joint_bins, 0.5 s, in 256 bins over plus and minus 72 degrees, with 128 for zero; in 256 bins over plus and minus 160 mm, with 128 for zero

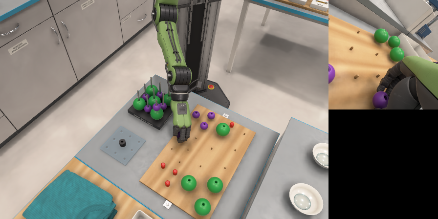R joints 14 16 67 -38 9, 574 -344 19, 10 -19 -98, 98 -16 13, 26, tips 15 27 124, 24 68 126, 6 67 125, -10 40 66. Torso joints 844. Base. Camera 1054 -571 843, -59 20 -79, 33 94 0

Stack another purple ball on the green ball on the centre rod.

125 130 142 117 131 22 129 135 126 128 122 127 128 124 127 128 128 125 128 128 128 128
